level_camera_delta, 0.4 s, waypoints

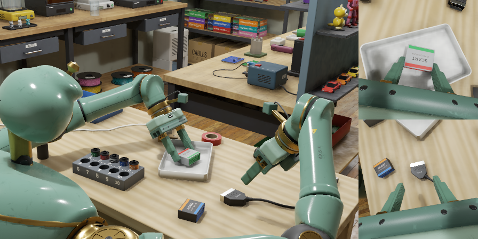R 192 511 948, -40 84 37, 68 1 73, 61. L 31 584 1188, 50 77 -39, -63 1 -78, 54. Camera 1451, 1 38 93, 100 -3 0

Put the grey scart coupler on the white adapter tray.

R504488495500500500500 L500507500500500501511
